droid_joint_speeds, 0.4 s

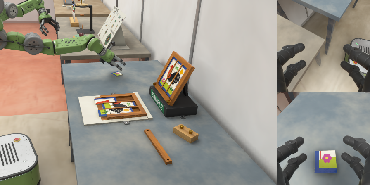R joints 8 -1 66 29 32 -56 82, 738 -228 867, 74 12 -66, 17 -99 0, 70, tips 18 -43 145, 18 43 145, -18 43 146, -18 -42 145. L joints 40 1 87 10 107 -151 50, 494 336 945, 18 -68 -71, -97 -26 0, 70, tips 18 43 145, 18 -43 145, -18 -43 145, -18 42 146. Torso joints 665. Base. Camera -51 -1725 1510, 48 76 -44, 86 -51 7

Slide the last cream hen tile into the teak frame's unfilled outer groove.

[0.01, 0.02, -0.05, -0.09, 0.00, 0.14, -0.10, 0.44, 0.000, 0.000, 0.000, 0.000, 0.000, 0.000, 0.000, 0.000, 0.000, 0.000, 0.000, 0.000, 0.00, -0.01, -0.04, 0.04, -0.03, 0.03, -0.03, 0.45, 0.000, 0.000, 0.000, 0.000, 0.000, 0.000, 0.000, 0.000, 0.000, 0.000, 0.000, 0.000, 0.013, 0.000, 0.000, 0.000]
